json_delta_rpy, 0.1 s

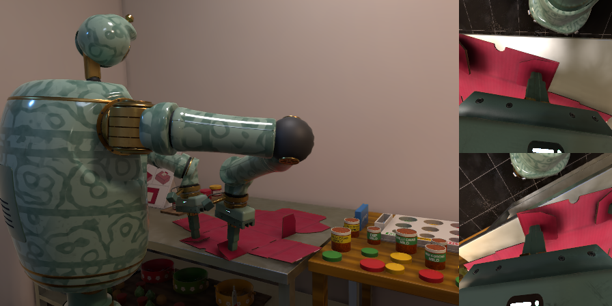R 351 -168 886, -2 13 -99, -9 99 13, 0. L 336 0 880, 2 -13 -99, -11 99 -13, 0. Base. Camera -266 -974 1273, 60 79 -12, 79 -61 -4

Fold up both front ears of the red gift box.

{"right": {"position": {"x": -0.7, "y": 0.1, "z": -1.0}}}
